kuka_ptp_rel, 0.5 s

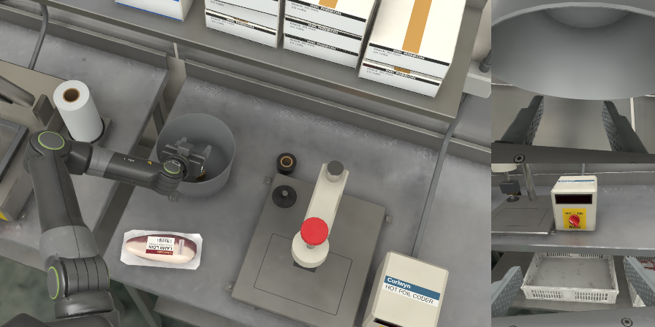R joints 30 31 63 97 -79 98, 632 -261 221, 32 88 -34, 94 -33 3, 110. L joints -32 74 110 7 -63 102, 332 672 190, 38 70 -61, -88 48 0, 62. Torso joints 875. Camera 353 -169 1809, 6 43 -90, 99 -14 0

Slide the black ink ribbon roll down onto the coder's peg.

R: PTP_REL {A1 -0.08, A2 0.02, A3 0.33, A4 -0.04, A5 0.05, A6 0.23}
L: PTP_REL {A1 0.01, A2 17.28, A3 2.92, A4 11.38, A5 0.42, A6 7.01}
L: GRIP(72.0)
